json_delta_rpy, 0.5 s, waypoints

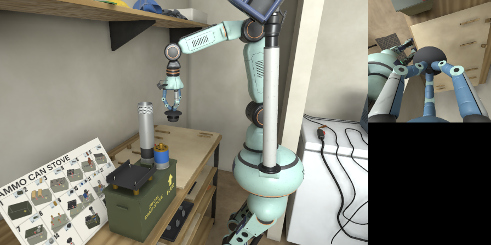R 370 156 361, 1 -1 -100, 71 -70 2, 10, tips 0 -13 146, 11 6 146, -11 6 146. Base. Camera -66 1107 659, 35 -87 -34, -93 -37 0

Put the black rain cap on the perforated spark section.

{"arm": {"position": {"x": 4.1, "y": 129.0, "z": 153.2}, "rotation": {"roll": 0.3, "pitch": 0.2, "yaw": 0.0}, "grip": 0.00, "thumb": {"thumb_x": 0.0, "thumb_y": 14.6, "thumb_z": -7.3}, "index": {"index_x": -16.9, "index_y": -10.1, "index_z": -11.0}, "middle": {"middle_x": 17.9, "middle_y": -12.0, "middle_z": -11.9}}, "base": {"forward": -0.2, "left": 0.0, "turn_left": 0.0}}
